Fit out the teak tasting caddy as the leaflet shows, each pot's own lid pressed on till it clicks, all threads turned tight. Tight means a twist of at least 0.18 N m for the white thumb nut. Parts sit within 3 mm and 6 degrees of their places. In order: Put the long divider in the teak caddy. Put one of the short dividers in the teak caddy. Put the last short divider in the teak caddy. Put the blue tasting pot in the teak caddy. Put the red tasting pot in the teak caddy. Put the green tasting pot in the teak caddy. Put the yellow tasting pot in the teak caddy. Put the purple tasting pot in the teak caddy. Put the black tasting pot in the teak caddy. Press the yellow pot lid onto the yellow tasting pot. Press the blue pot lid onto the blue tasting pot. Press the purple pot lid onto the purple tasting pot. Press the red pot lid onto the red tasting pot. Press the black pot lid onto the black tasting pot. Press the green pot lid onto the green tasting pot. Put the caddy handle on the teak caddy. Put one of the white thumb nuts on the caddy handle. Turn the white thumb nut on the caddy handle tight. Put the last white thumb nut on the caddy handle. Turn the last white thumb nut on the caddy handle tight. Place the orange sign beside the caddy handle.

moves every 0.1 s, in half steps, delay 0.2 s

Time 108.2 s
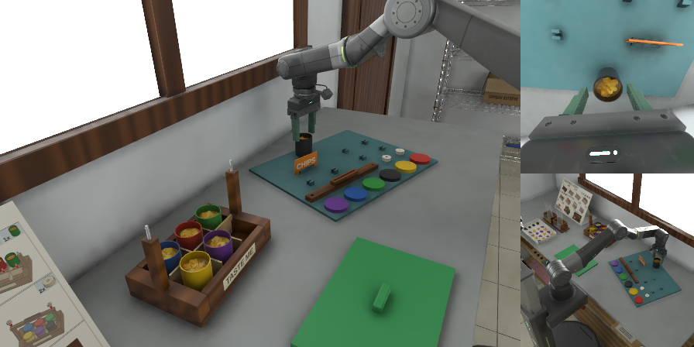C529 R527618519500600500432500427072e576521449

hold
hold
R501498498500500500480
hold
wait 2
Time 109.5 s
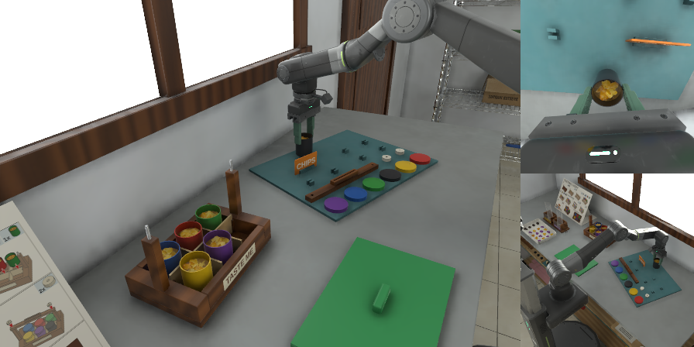C529 R527619519500600500432500427055e576522450

R501498496
R500498494
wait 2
R501498498
hold
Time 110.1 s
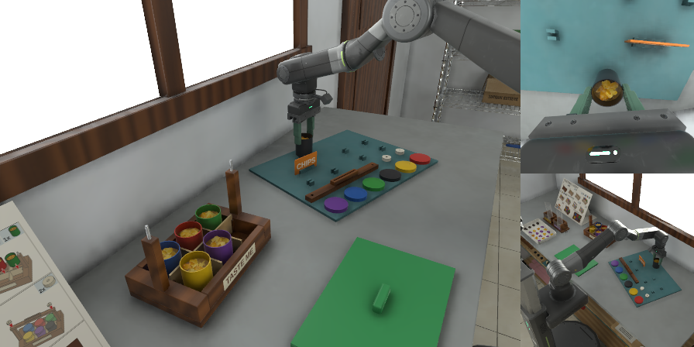C529 R527619518500600500432500427055e576521449

R501494498
R500474494
R501450485
R500424464500504500500
R498410440500506500500
R496406416500506500500
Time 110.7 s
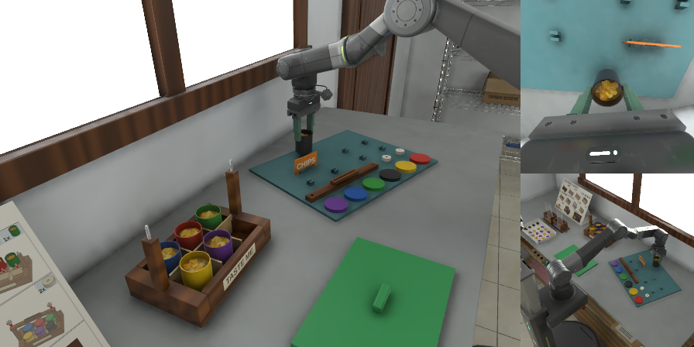C529 R527614517500600500432500427055e577517448

R493412402500508500500
R487418393500508500500
R482426390498508499500
R479434386498510499500
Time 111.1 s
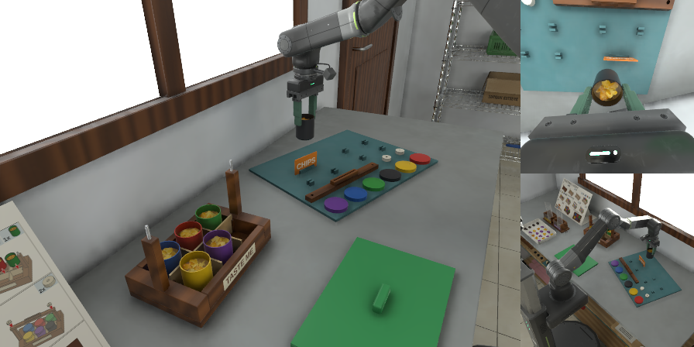C529 R526595501500600501428500430055e580497436

R475440385498510499500
R470444383500508500500
R463450383500510500500
R457456383500510500500
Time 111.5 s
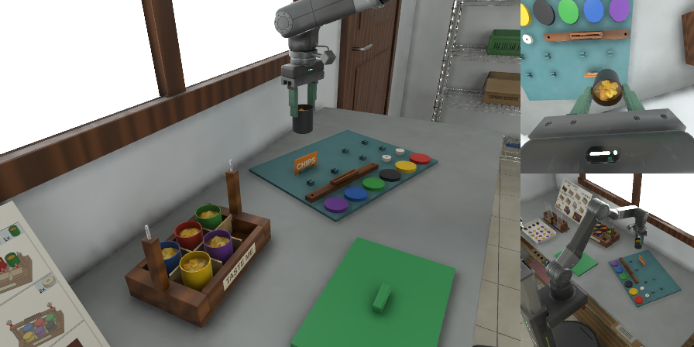C529 R520579473500600500423500436055e584480416

R451462383498510499500
R446472383498510499500
R441480386500510500500
R433492389499510502500
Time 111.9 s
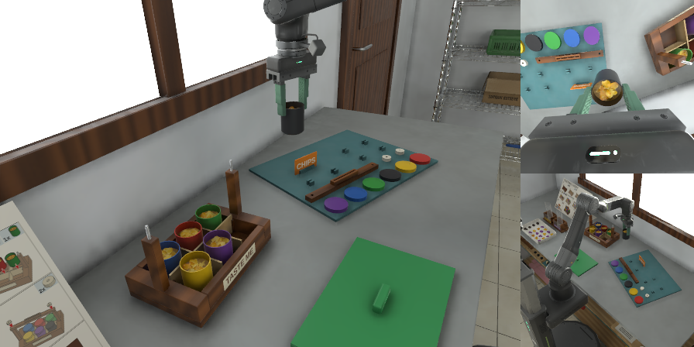C529 R512571451500600501419501441055e583476405

R430504392499510502500
R426522397499510502500
R426542404500508500500
R434566417498508499500
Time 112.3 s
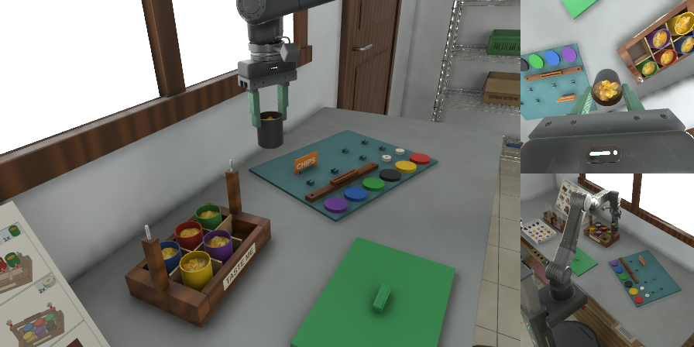C529 R497570427500600501415501448055e578478394

R443586433499508502500
R460600456499506502500
R475602474
R489584490
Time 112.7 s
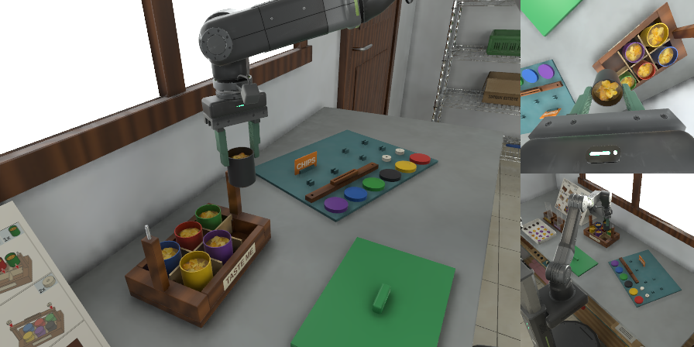C529 R481586407501600501411501454055e563494385

R499558497
R504528499
hold
R504498501
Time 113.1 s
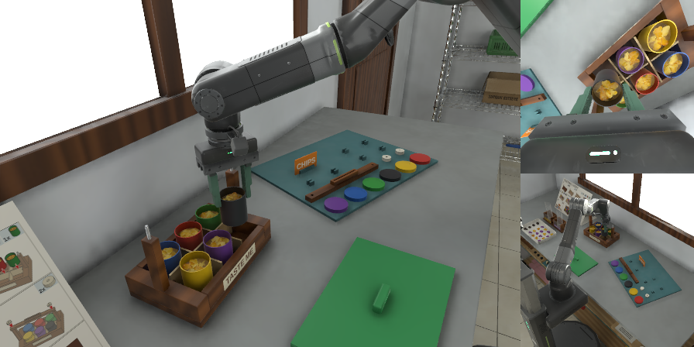C529 R478602405501600500411501454055e558500384

hold
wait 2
R503498503
hold
R503498503
